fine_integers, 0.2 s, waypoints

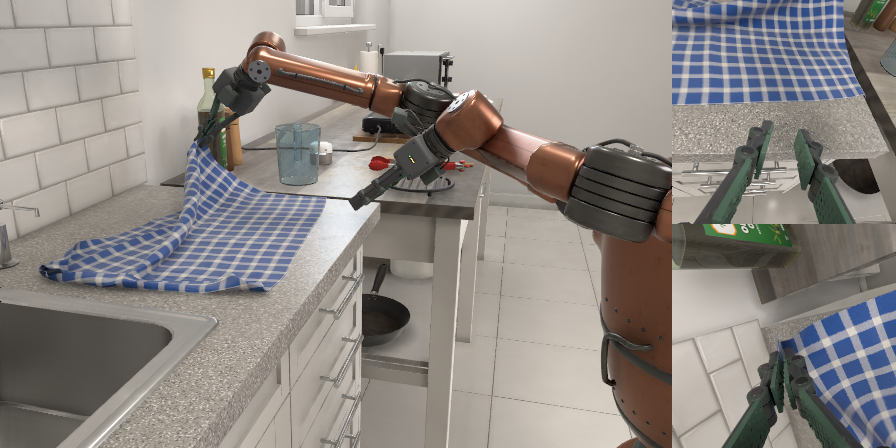R 639 -942 284, 40 -53 -74, -51 54 -67, 2. L 459 -510 221, 39 -66 -64, -86 -50 0, 30. Camera 1080 489 555, -46 -83 -31, -87 49 0
63938,-94184,28425,-9884,25765,-10191,233,45939,-51028,22108,21814,-12533,10191,2965

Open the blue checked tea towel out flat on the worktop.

66204,-97099,23090,-10215,24930,-11432,21,45933,-51052,22101,21815,-12538,10184,2965
